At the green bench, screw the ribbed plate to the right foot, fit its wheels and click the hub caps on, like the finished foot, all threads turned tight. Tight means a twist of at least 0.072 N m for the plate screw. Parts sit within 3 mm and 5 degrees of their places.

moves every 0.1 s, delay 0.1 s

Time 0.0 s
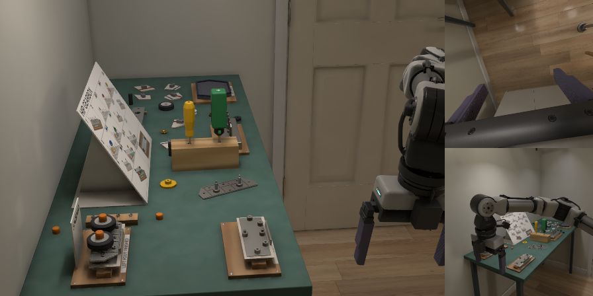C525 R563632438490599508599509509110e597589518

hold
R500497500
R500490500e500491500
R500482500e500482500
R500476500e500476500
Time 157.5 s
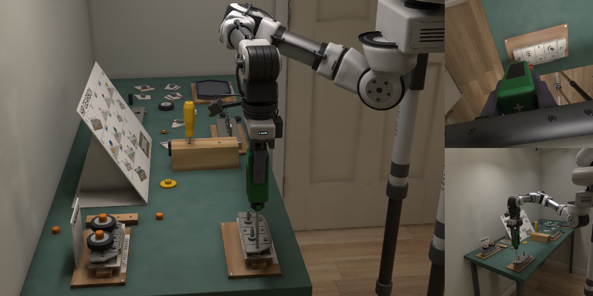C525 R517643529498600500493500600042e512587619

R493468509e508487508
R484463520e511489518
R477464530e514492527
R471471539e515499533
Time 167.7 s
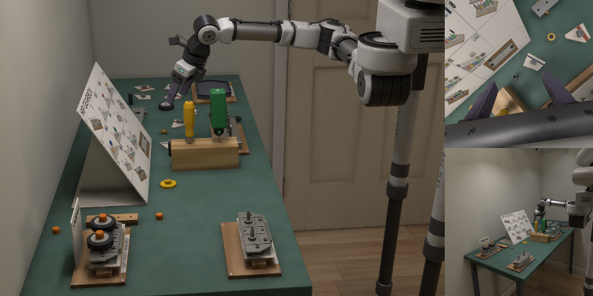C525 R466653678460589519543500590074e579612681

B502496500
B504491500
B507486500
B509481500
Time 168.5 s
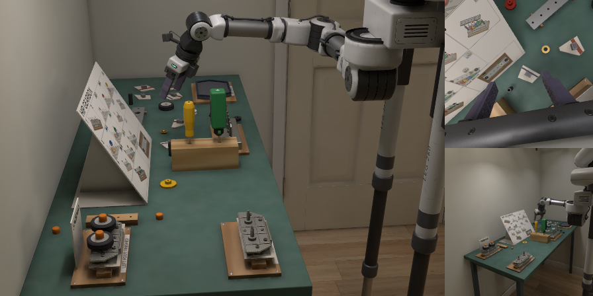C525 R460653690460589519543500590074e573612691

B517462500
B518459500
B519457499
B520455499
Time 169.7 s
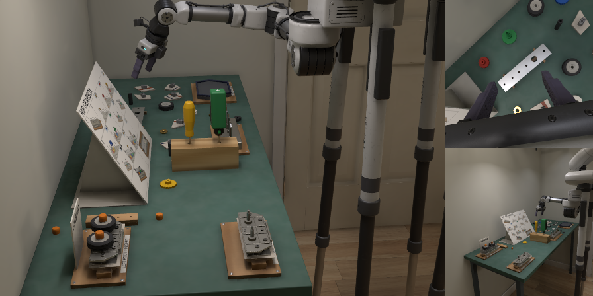C525 R433654741460589519543500590074e546612741

B516464499
B515467499
B513471500
B511475500
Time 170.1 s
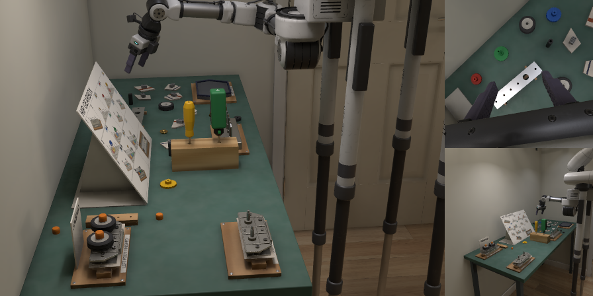C525 R426653755460589519543500590074e539612756

B509479500
B507484500
B505489500
B503494500
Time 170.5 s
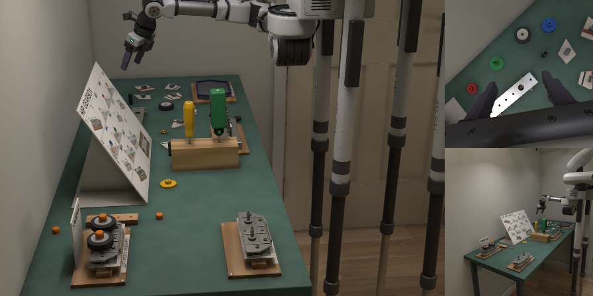C525 R422654763460589519543500590074e534612765

hold
hold
hold
R493501504501502501500
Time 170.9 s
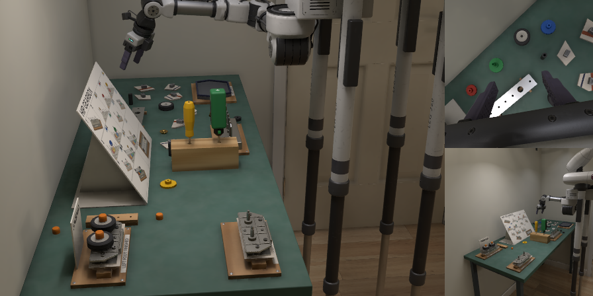C525 R421653764460589519543500590074e534612766

R486502508502504503500
R481505511503507505500
R481507512503510507500
R480510513505512508500
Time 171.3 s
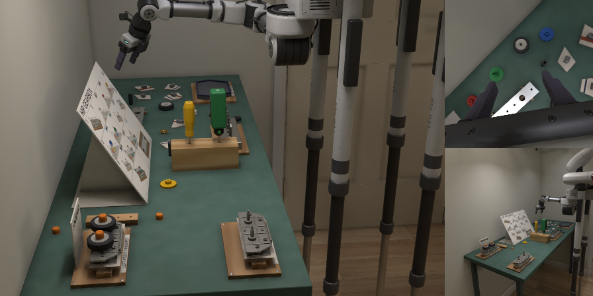C525 R416655767457587525549499587074e531613765

R479513513506513509500
R479516513507513509500
R480517514507514509500
R481519514507514508500
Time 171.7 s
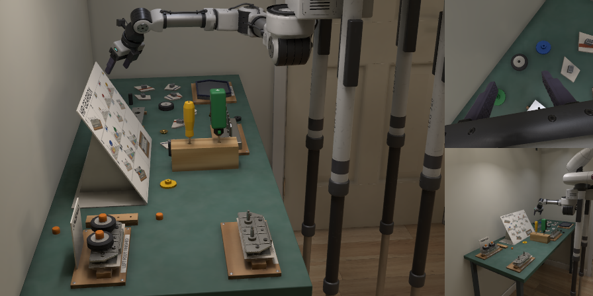C525 R407660772453579540564500577074e525617764

R481522514508514508500
R480528514508513508500
R480531514508513507500e473518488
R482530512507511505500
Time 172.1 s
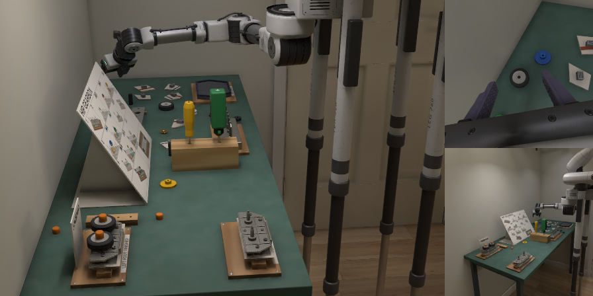C525 R399670778454569556578500563074e517624761

R485526509505507503500
R489521507503504502500
R493515505
R497507502501501501500
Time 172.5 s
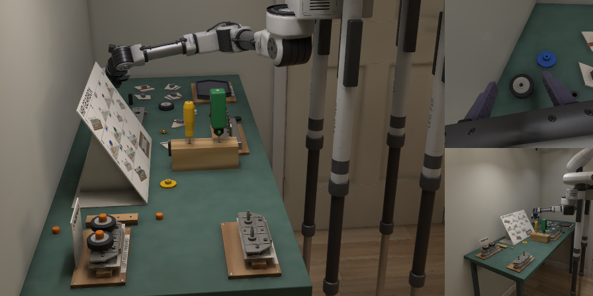C525 R394680782457563565583500555074e508630757

R499502501
R500500500
hold
hold
R498506503
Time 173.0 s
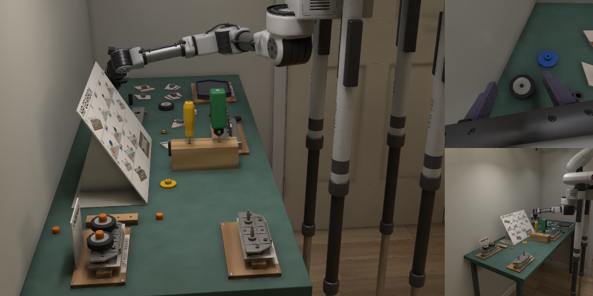C525 R393681782457562565584500555074e507631756

R495513506
R493521507
R494524506
R496523505
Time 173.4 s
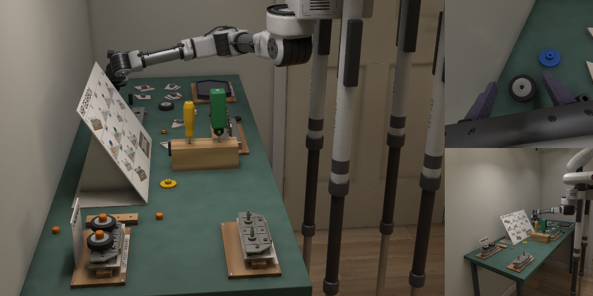C525 R391685784457563565584500555074e505634755

R498520502
R499514500
R501510500
hold
